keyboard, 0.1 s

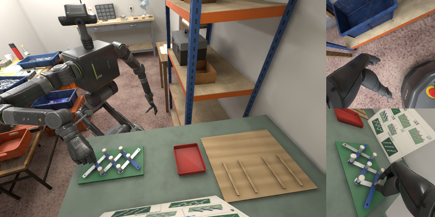R -344 569 347, 1 100 -2, 70 -3 -71, 3, tips 16 33 124, 16 57 126, 7 45 64, -10 43 56, -22 42 51. L -210 1125 1258, -47 84 -28, -81 -53 -24, 96, tips 15 12 123, 21 -106 124, 4 -106 125, -13 -107 122, -28 -104 102. Base. Camera 1472, -4 65 76, 100 6 0

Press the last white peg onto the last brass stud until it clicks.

R> f1 x3
